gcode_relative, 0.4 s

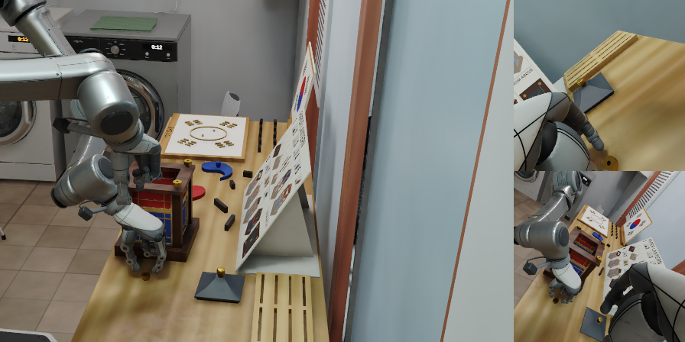R 562 -351 301, 0 0 -100, 17 98 0, 26, tips 15 21 122, 17 80 123, 7 47 80, -11 43 71. L 532 -166 32, 0 0 -100, -100 0 0, 15, tips 15 -29 134, 16 -73 135, 7 -47 80, -11 -43 71. Base. Camera 848 -1397 842, -6 91 -41, 100 9 4

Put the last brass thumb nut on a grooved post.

T1 G91 G1 X0.0 Y0.0 Z0.0 A0.0 B0.0 C0.0 S25.8
T2 G91 G1 X-0.3 Y0.2 Z-14.8 A0.0 B0.0 C0.0 S14.9
